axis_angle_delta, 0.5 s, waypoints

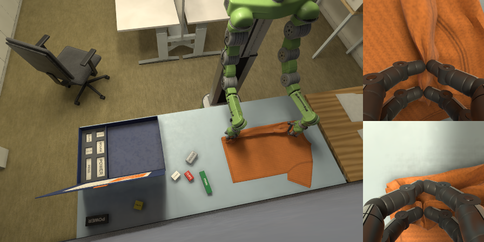R 518 -222 48, -1 0 -100, 0 100 0, 0, tips 18 -4 146, 18 5 147, -18 8 145, -18 -8 145. L 575 250 61, -1 0 -100, -87 48 0, 0, tips 19 10 144, 18 -6 143, -18 -8 143, -18 8 144. Base. Camera 969 -717 1459, -41 10 -91, 18 98 2

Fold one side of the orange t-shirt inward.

right position: 0.9 -0.1 -2.2; rotation: -0.22 -0.90 -0.37 0.3; thumb: 0.0 2.9 -2.0; index: 0.0 -4.3 -3.4; middle: 0.0 -3.7 -2.7; ring: 0.0 3.7 -2.6
left position: 1.4 0.0 -3.5; rotation: -0.08 -0.09 -0.99 3.1; thumb: -0.1 -2.3 -1.3; index: 0.0 3.1 -2.0; middle: 0.0 3.3 -2.2; ring: 0.0 -3.3 -2.2
base: 0.0 0.0 0.0
